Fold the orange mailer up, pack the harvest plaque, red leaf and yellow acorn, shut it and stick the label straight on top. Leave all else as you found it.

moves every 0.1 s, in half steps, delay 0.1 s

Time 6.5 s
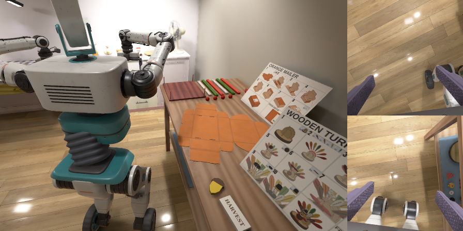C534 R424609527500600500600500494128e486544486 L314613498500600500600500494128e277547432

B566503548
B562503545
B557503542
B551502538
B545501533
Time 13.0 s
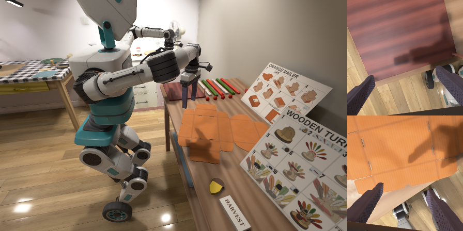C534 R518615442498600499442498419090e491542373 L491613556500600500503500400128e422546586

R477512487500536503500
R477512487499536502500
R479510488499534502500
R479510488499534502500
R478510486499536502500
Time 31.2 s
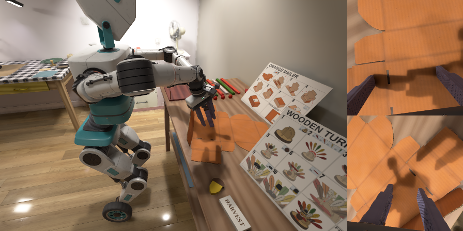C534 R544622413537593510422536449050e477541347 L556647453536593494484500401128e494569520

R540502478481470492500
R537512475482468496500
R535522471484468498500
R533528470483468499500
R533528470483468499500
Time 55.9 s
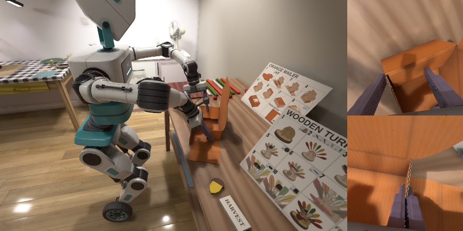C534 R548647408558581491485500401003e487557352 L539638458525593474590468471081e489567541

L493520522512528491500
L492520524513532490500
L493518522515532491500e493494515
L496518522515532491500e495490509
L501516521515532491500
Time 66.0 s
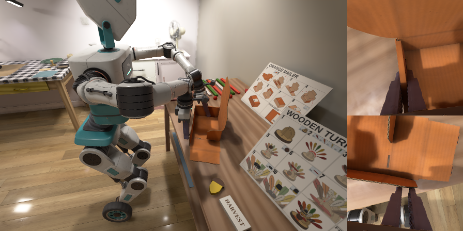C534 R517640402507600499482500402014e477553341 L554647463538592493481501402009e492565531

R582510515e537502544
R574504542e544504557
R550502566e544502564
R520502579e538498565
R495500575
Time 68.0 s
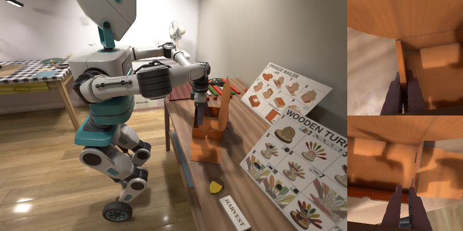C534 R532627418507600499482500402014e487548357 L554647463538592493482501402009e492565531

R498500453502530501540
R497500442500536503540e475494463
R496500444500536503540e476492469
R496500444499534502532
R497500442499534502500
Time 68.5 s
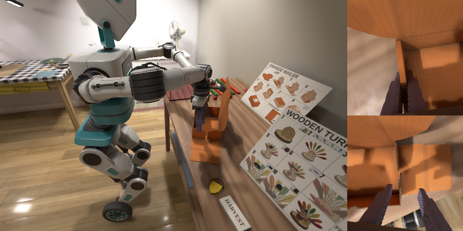C534 R531626405505600498455500410054e481547348 L554647463538592493482501402009e492565531

R497500442500536503500
R496502444500536503500
R496504446499536502500
R495506448500534500500
R495510451500534500500
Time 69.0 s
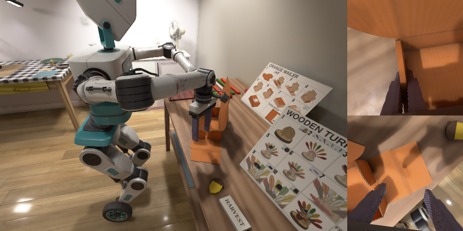C534 R529627390503600496428500430080e474548339 L554647463538592493482501402009e492565531

R497514455500536500500
R496516459500536500500 L496518499495502504500
R495518458501536498500e477506477 L496518499492502504500
R495518458501534498500e478504480 L497518500492502504500
R496516459501534498500 L496518499492502504500
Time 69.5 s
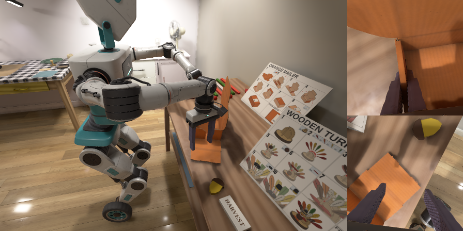C534 R528630378503600496409501458080e468550333 L554647463538592490482497402009e492566533

R496518459500536500500
R495518461500536500500
R495526468500534497500
R496534476501534496500
R498542486500530497500
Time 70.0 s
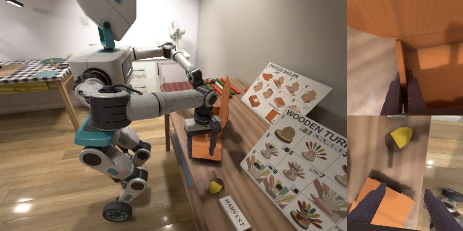C534 R526636368504600496401503490080e463554328 L554647464537592487482494402009e491566534

R498550493500522497500
R500550500501512498500
R502544501
R502526501500500500500
R502510501
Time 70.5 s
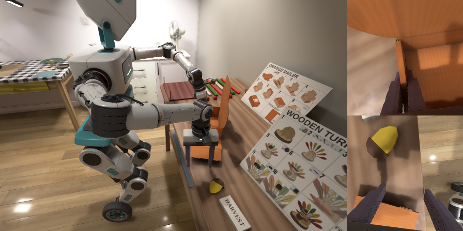C534 R526648366504600496400504504080e464558328 L554647464537592488482494402009e491566534

R502502501
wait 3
R502500501
hold
hold
R500500500
hold
hold
R505498514e509492507
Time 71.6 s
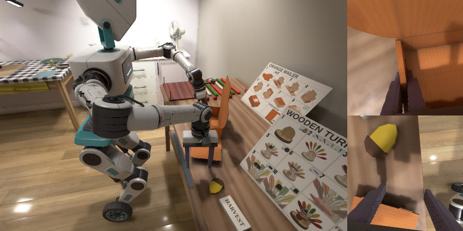C534 R525648367505600496400505504080e464558328 L554647464537592488482494402009e491566534

R506492528501498498500e513490510
R508472529503494492500e497488500
R507454521504488488500e479488488
R509444527506478482500e468488483 L497518498500500503500
R511446534506470479500 L495518496503500502500
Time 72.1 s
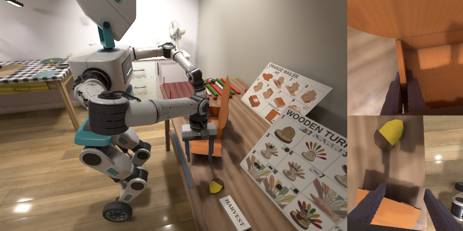C534 R527639372514599499401513497079e461555327 L554647464537592489482495402009e491566534

R513456533504466478500 L495518496503502502500
R512466530503464480500 L497518498503502502500
R512474530502464481500 L497518498503500502500
R515480529499464482500 L497518498504500501500
R515484532496464482500
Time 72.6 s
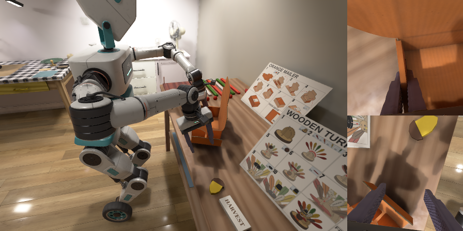C534 R530629380532595507411532467080e455555324 L554647464538592493481500402009e492565531

R516486538494464482500
R518490542492466484500
R520494546492466484500
R522498550491466483500
R523500556491466483500e528486519
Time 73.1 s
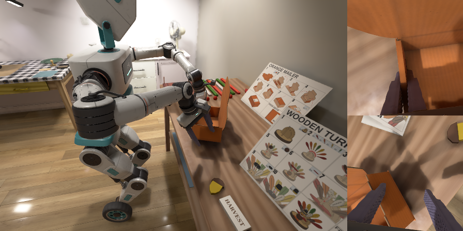C534 R535626391544589512432542439080e458554326 L554647464538592493481501402009e492565531

R524504567491468485500
R528510575490468487500
R526526571486470492500
R523538556482472496500
R515542532477474500500
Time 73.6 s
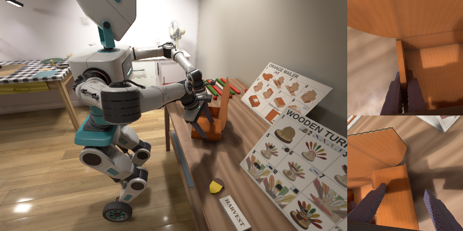C534 R542630409549586515457539419080e472552336 L554647464538592493481501402009e492565531

R511540511471476505500
R506534499470478509500
R501528498469480511500e535480550
R498530496469480514500
R498528496471482515500
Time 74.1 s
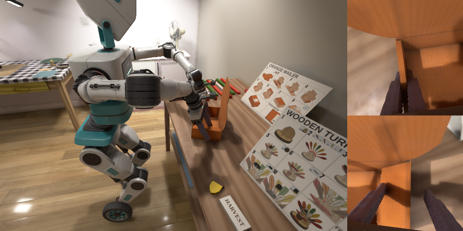C534 R543638410541591500474512404080e482548349 L554647464538592493481501402009e492565531

R498520496481490511500
R500508497493496502500
hold
hold
R501506498496498502460
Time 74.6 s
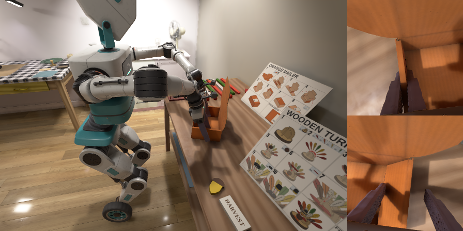C534 R542640410538593495479504402080e485548353 L554647464538592493481501402009e492565531

R500512500493494502460
R500516500494494501460
R501516498497498500500
R501514498
R502508497500500500460
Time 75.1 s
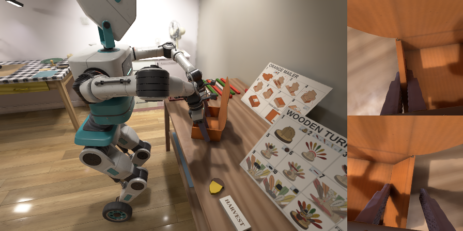C534 R542643410537593493482500402040e486549355 L554647464538592493481500402009e492565531

R504504495500500500467
R503502490
R502504494
R503506500
R501514498
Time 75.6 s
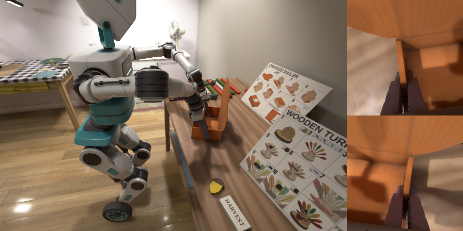C534 R542643409537593493481500402009e485549354 L554647463538592493481500402009e492565531

R501524498
R501534496
R501544493
R499552492500500503497
R499554492
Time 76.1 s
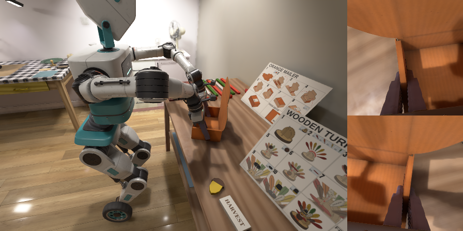C534 R542645409538592493481500402010e486551354 L554647463538592493481500402009e492565531

R497546490
R499536492
R500522497
R502512501
R500510503
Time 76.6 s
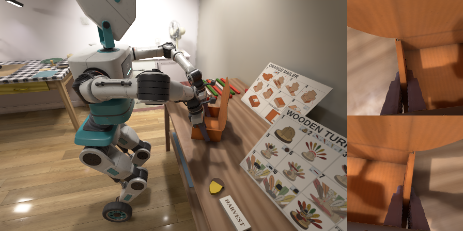C534 R542647409538592493481500402009e486551354 L554647463538592493481500402009e492565531

hold
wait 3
R515498494500496500500 L506506499
R529488485500492500500 L513494493500496500500
R548486474500490500500 L528492481501490498500
R557490466501486498500 L534494473501486498500
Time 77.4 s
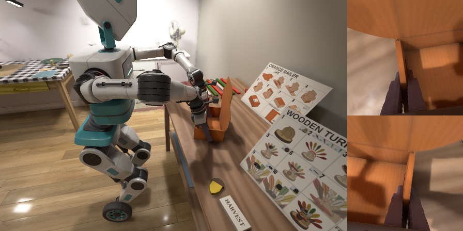C534 R548646407538592494486499401009e486551353 L557646461538592494485500401009e493565527

R563496465503484500500 L537498468501482498500
R564498466500484500500 L539502469500482500500
R565496469501484498500 L540500468498482499500
R561498471501484498500 L536502470500482497500
R548506477501486498500 L526508477501486498500
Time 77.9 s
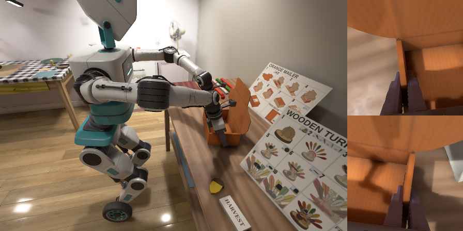C534 R565646397538592499500499400009e486556352 L566646452538592500500500400009e494568510

R534514486503490500500e507510508 L515516487501490498500
R519508495501494498500e504504505 L509512495
R507502498
hold
L500508500
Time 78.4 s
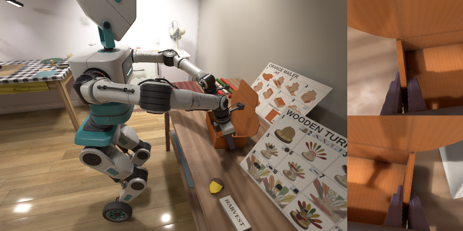C534 R569647395538592502504500400009e487558353 L568647450539592502504500400009e494570505

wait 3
R500502503500498500500 L499508504 B501500499
R499502504 L496508505 B502500496
R495502506 L492508507501498498500 B504500493
R492502507500496500500 L489508507500496500500 B505500491
R491502511 L486508512 B507500489
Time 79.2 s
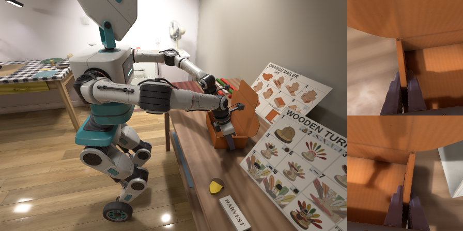C534 R569647394538592501504500400009e487557352 L568647449539592501504500400009e497569506

R490502520500496500500 L484508521500496500500 B508500486
R490502523500494500500 L482508524500494500500 B509500484
R489502527500492500500 L479508527500494500500 B510500482
R490502533500492500500 L477508533500494500500 B511500481
R491502538500492500500 L475508539500492500500 B512499479
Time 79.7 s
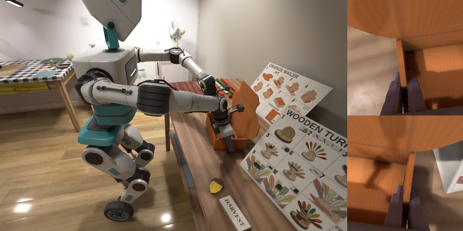C534 R568647391538592500501500400009e486557349 L568647446540592500502500400009e506567509

R490502543500490500500 L475508542502492501500e499484537 B513499478
R490502543500490500500 L474508543502492501500 B514500478
R490502548500490500500 L472508549500490503500 B514500477
R492502552500490500500 L472508552499490502500 B513500477
R491502551500490500500 L474508550500490503500 B513500477
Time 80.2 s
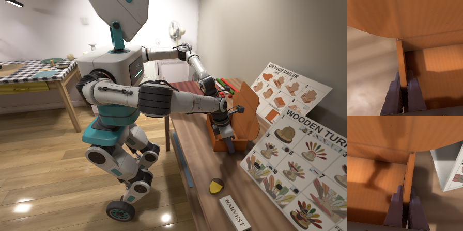C534 R567647390538592500500500400009e487556346 L568647445540592500501500400009e518563513

R491502551500490500500 L474508550500490503500 B513500478
R494502551500488500500 L474508550500490503500 B513499478
R495502549500488500500e512494520 L476508550500490503500 B512499479
R496502548500490500500e512494520 L478508548500490503500 B511500481
R497502546500490500500e512498520 L479508547500490503500 B510500483
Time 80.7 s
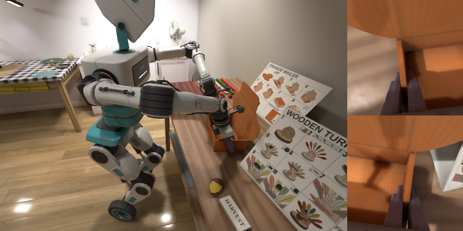C534 R567647390538592500501500400009e489555345 L568647445540592500501500400009e529560515

R497502546501490498500e512498520 L482508546500492503500 B509500484
R498502542501492498500e511500516 L482508542500492503500 B508500486
R501502538500492500500 L486508537500492503500 B507500489
R501502534500492500500 L489508534500492503500 B505500492
R504502528503494500500 L491508528 B504500494
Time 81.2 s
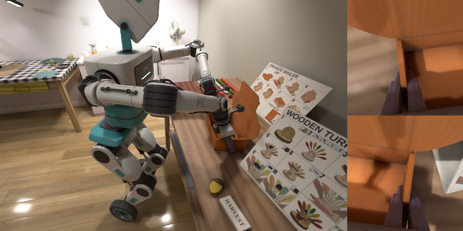C534 R568647392538592500502499400009e491555346 L569647447540592500502499400009e534559517

R503502522503494500500 L494508524500496503500 B502500496
R505502516 L496508518500496503500
R505502514500496500500 L497508513500496503500
R504502511500496500500 L497508510
R504502508 L497508508
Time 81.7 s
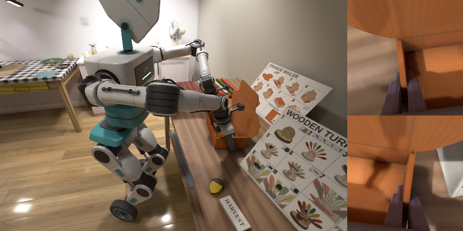C534 R569647394538592501504500400009e492556347 L569647449540592501504499400009e535559519

R501502506
L498508503500498503500
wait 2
R500500500500500500500 L500500500500500500500
hold
Re498504499 Le499504502
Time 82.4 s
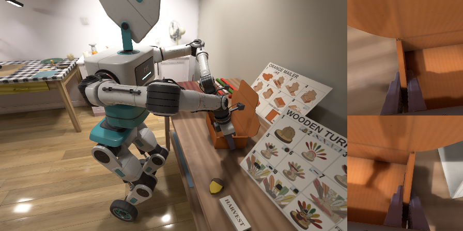C534 R569647395538592501504500400009e493555347 L569647450540592501504500400009e535559519

Re497510498 Le498510503
Re495512496 L500498500e498512503
R501498498e495514496 Le498512503
Re494516498 Le496514505
Re494518498 Le495518506
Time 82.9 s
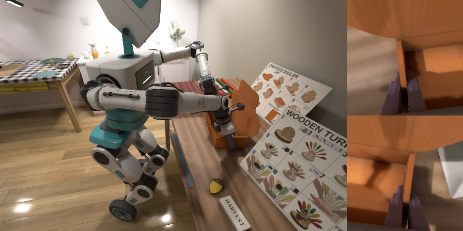C534 R569647395538592501504500400009e491559347 L569647450540592501504500400009e534562520

R500498500e494520498 Le495520506
Re494520498 Le495518504
Re493520499 Le495520504
Re493522499 Le495522504
R500500500e493522499 L500500500e495522504
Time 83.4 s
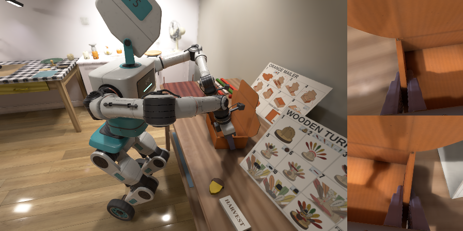C534 R569647395538592501504500400009e489565346 L569647450540592501504500400009e533568522

Re493522499 Le495522504
Re494522501 Le495522504
Re494522501 Le495522504
Re494520501 Le494518501
R500502500e496516502 Le496514502
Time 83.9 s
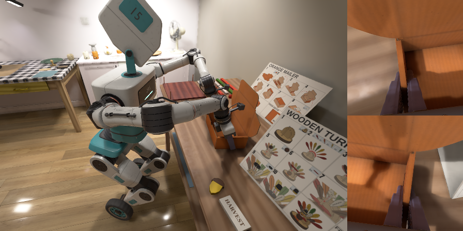C534 R569647395538592501504500400009e488570346 L569647450540592501504500400009e531574523

Re497510500 L500502500e497510500
Le498506499
hold
hold
hold
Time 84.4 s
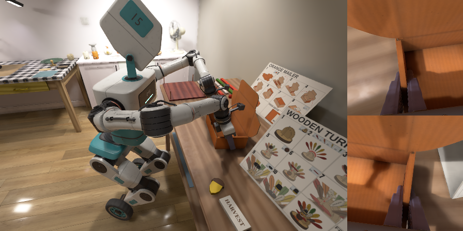C534 R570647395538592501504500400009e487572346 L569647450540592501504500400009e531575523

hold
R500502500500500500516 L500502500500500500516
hold
hold
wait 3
R499490502 L500490500
